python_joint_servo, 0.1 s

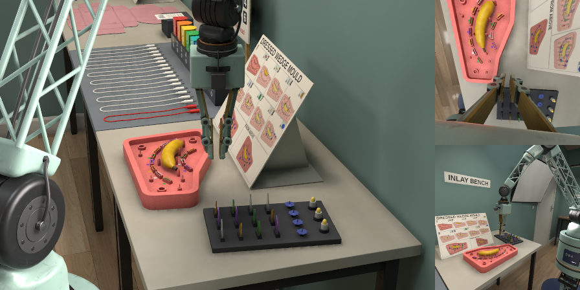R joints 45 31 115 1 33 -33, 515 -471 931, 2 0 -100, -22 -98 -1, 14. Torso joints 76. Base. Camera -959 -50 1653, 87 -25 -42, -28 -96 0
arm.servo_j([0.778, 0.546, 2.011, 0.024, 0.576, -0.574])
arm.gripper.move(0.014)
torso.move(0.076)
base.move(0.000, 0.000, 0.000)

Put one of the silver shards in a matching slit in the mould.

arm.servo_j([0.848, 0.530, 2.048, -0.003, 0.564, -0.661])
